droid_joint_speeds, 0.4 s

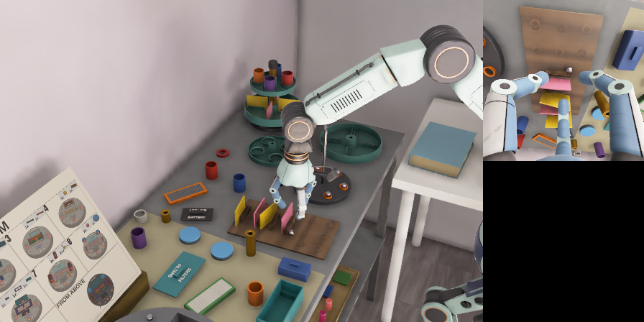R joints -19 30 83 -4 57 -40, 511 183 100, 0 0 -100, 48 88 0, 49, tips 0 -33 147, 28 16 147, -28 16 147. Torso joints 222. Base. Camera 232 1248 1025, 30 -76 -58, -94 -35 -3

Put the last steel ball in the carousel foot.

[-0.07, 0.21, -0.06, -0.02, -0.16, -0.39, 0.65, 0.000, 0.000, 0.000, 0.000, 0.000, 0.000, 0.000, 0.000, 0.000, 0.000, 0.000, 0.000, 0.000]
